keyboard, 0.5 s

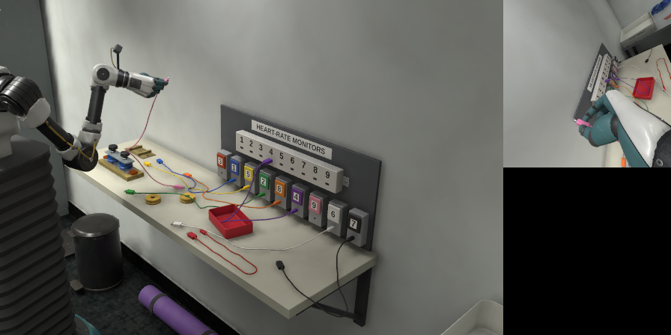R -321 529 1962, 59 23 78, 76 17 -63, 0, tips 16 36 124, 16 57 125, 7 45 63, -10 42 56, -22 42 51. Base. Camera 1829, 0 41 91, 100 -1 0

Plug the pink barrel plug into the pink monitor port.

> d24 r111 s4 i5 l17
